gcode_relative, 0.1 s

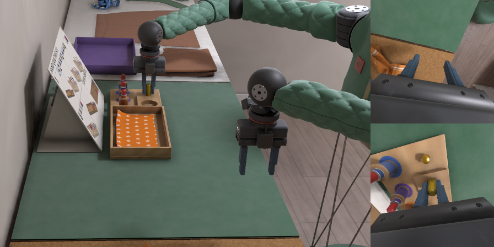R 766 -390 48, 0 0 -100, -99 11 0, 19. L 649 429 182, 0 0 -100, -99 11 0, 59. Camera 1134 1622 891, -22 -88 -43, -97 22 6

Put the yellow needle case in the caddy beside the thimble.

T1 G91 G1 X0.0 Y0.0 Z0.0 A0.0 B0.0 C0.0 S32.2
